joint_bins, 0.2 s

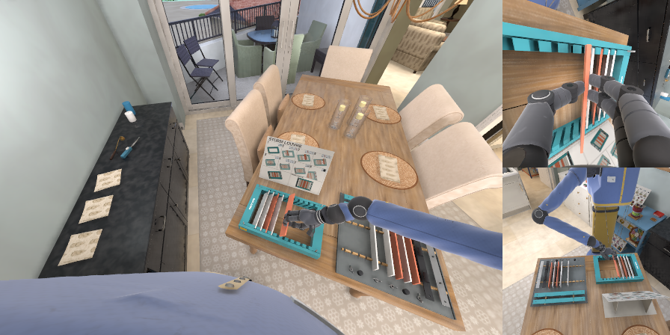R joints 60 47 -102 114 -33 -8 50, 536 -31 114, -3 62 -78, 1 79 62, 1, tips 0 -12 176, 15 11 178, -15 11 177. Torso joints 928. Base. Camera 129 20 975, 61 23 -76, 35 -94 -1

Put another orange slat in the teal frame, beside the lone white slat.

124 129 129 126 135 130 123 0 128 128 128 128 128 128 128 128 128 128 128 128 128
